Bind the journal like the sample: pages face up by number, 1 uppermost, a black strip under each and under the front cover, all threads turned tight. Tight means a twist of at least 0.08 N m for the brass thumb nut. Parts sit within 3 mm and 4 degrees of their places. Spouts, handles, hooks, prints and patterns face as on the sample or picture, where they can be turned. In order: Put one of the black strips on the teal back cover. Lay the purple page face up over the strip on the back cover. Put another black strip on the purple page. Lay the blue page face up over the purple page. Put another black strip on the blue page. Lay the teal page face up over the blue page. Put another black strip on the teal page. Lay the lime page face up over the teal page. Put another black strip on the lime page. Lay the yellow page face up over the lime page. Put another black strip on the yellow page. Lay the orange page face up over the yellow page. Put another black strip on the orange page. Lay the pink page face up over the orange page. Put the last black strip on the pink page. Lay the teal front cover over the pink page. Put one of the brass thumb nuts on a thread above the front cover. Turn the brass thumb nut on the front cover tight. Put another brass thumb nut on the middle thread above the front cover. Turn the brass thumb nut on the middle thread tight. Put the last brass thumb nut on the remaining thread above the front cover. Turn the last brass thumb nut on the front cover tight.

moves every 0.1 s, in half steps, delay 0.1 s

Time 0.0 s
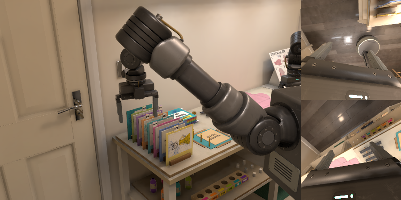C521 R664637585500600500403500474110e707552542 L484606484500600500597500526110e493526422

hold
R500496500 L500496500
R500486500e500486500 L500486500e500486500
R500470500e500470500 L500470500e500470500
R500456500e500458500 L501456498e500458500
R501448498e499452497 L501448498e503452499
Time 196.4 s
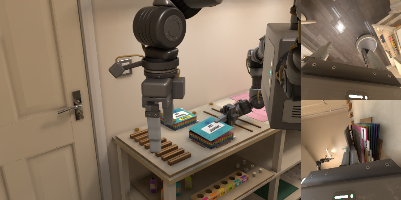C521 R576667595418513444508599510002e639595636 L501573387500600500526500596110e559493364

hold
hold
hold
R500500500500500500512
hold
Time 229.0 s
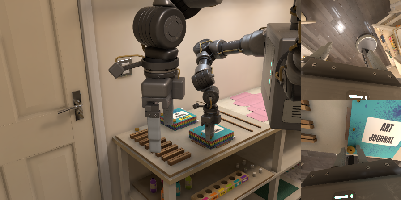C521 R563671563500600500547500588032e566578619 L501573387500600500526500596110e559493364

R501500498500382500500
R500500500500382500500e497496501
R500500500500382500500
R500500500500382500500
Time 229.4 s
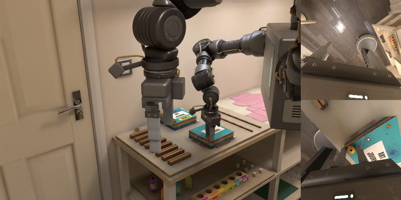C521 R563671563500600500466500594032e565578619 L501573387500600500526500596110e559493364

R500500500500382500500
R502500501500382500500e499494502
R502500501500392500500
R500500500500406500500
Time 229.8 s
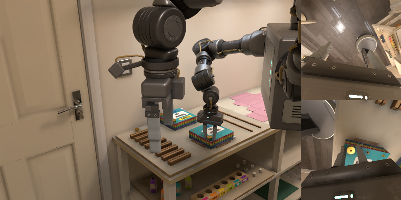C521 R563671563500600500408500538032e565578619 L501573387500600500526500596110e559493364

R500500500500436500500
R500500500500468500500
hold
hold
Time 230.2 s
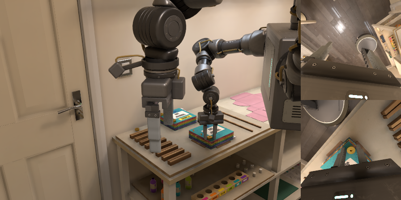C521 R563671563500600500400500491032e565577619 L501573387500600500526500596110e559493364

R500500500500502500484
hold
hold
hold
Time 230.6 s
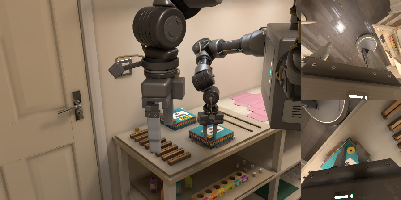C521 R563671563500600500400500491028e565578619 L501573387500600500526500596110e559493364

hold
hold
R500498500500512500493
R500498500500536500500
R500500500500566500500
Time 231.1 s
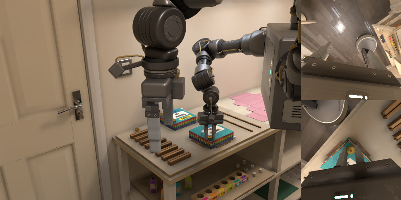C521 R563671563500600500400500494022e565578619 L501573387500600500526500596110e559493364

R500500500500594500500e498498499
R500500500500610500500
R500500500500618500500
R500500500500618500500
